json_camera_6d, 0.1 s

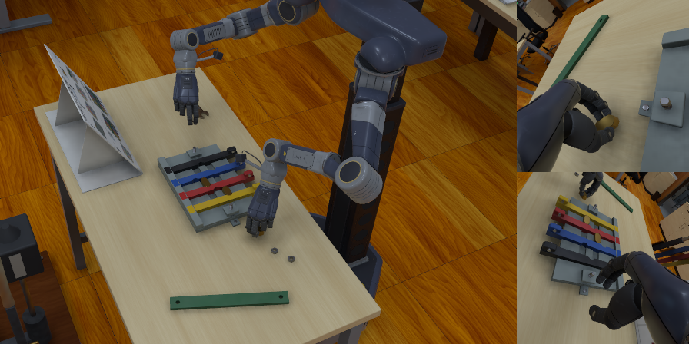R -208 -176 2099, -5 72 69, 10 69 -71, 35, tips 14 22 124, 24 71 125, 7 71 126, -10 40 66, -22 39 59. L -7 159 1910, -5 72 69, 35 -64 69, 15, tips 15 -32 124, 23 -61 125, 6 -61 125, -10 -40 63, -21 -39 57. Base. Camera 2307, 5 -72 -69
{"right": {"position": [-0.208, -0.176, 2.099], "rotation": [0.994, -0.040, 0.106, 0.104, 0.694, -0.713], "gripper": 0.035, "thumb": [0.014, 0.022, 0.124], "index": [0.024, 0.071, 0.125], "middle": [0.007, 0.071, 0.126], "ring": [-0.010, 0.040, 0.066], "little": [-0.022, 0.039, 0.059]}, "left": {"position": [-0.007, 0.159, 1.910], "rotation": [-0.937, -0.273, 0.219, 0.347, -0.639, 0.687], "gripper": 0.015, "thumb": [0.015, -0.032, 0.124], "index": [0.023, -0.061, 0.125], "middle": [0.006, -0.061, 0.125], "ring": [-0.010, -0.040, 0.063], "little": [-0.021, -0.039, 0.057]}, "base": [0.000, 0.000, 0.000]}

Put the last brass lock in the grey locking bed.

{"right": {"position": [-0.208, -0.176, 2.099], "rotation": [0.994, -0.039, 0.107, 0.104, 0.694, -0.713], "gripper": 0.035, "thumb": [0.015, 0.021, 0.124], "index": [0.024, 0.070, 0.125], "middle": [0.007, 0.071, 0.126], "ring": [-0.010, 0.040, 0.066], "little": [-0.021, 0.040, 0.059]}, "left": {"position": [-0.007, 0.148, 1.899], "rotation": [-0.935, -0.276, 0.222, 0.351, -0.638, 0.686], "gripper": 0.000, "thumb": [0.017, -0.051, 0.117], "index": [0.022, -0.051, 0.122], "middle": [0.006, -0.052, 0.121], "ring": [-0.010, -0.040, 0.061], "little": [-0.020, -0.040, 0.055]}, "base": [0.000, 0.000, 0.000]}
